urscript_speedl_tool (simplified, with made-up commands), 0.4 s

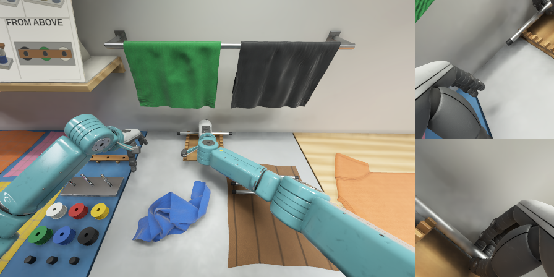R -15 500 536, 0 82 57, 1 -57 82, 9, tips 15 34 123, 21 58 125, 5 59 125. L -240 436 359, 0 100 0, 0 0 -100, 96, tips 15 12 123, 21 -106 124, 4 -106 125. Base. Head 0 45. Camera 1289, 0 71 71, 100 0 0

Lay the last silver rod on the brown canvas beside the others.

right: speedl(in_tool([0.000, 0.010, -0.023, -0.02, 0.00, 0.00]), a=5)
right: rq_move(255)
right: set_thumb([0.000, 0.000, 0.000])
right: set_index([0.000, 0.000, 0.000])
right: set_middle([0.000, 0.000, 0.000])
left: speedl(in_tool([0.000, 0.000, 0.000, 0.00, 0.00, 0.00]), a=5)
left: rq_move(0)
left: set_thumb([0.000, 0.000, 0.000])
left: set_index([0.000, 0.000, 0.000])
left: set_middle([0.000, 0.000, 0.000])
set_base([0.000, 0.000, 0.000])
set_head([0.00, 0.00])
